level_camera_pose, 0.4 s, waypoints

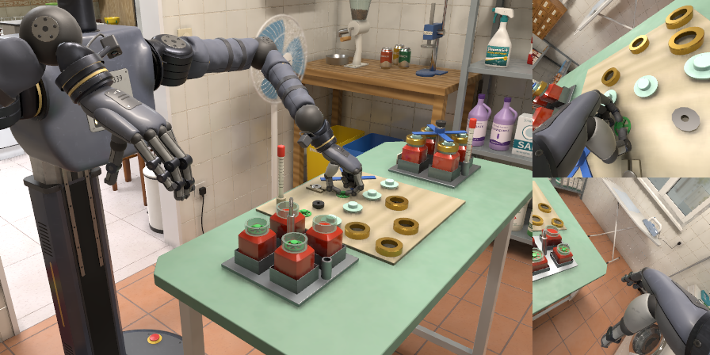R -166 270 625, 0 100 0, 96 0 -28, 96, tips 15 -12 123, 21 106 124, 4 106 125, -13 107 122, -28 104 102. L 198 550 1165, 0 100 0, -93 0 36, 5, tips 18 -31 106, 19 -57 107, 7 -43 74, -10 -40 66, -21 -39 59. Base. Camera 557, 0 39 92, 100 1 0
R458567406500600500596500472096t500500500i500500500m500500500r500500500l500500500 L550638541500600500407500536005t500500500i500500500m500500500r500500500l500500500 B500500500

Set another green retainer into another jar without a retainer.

L550636541500600500407500536000t500494498i501507497m500500495r500500495l501499496
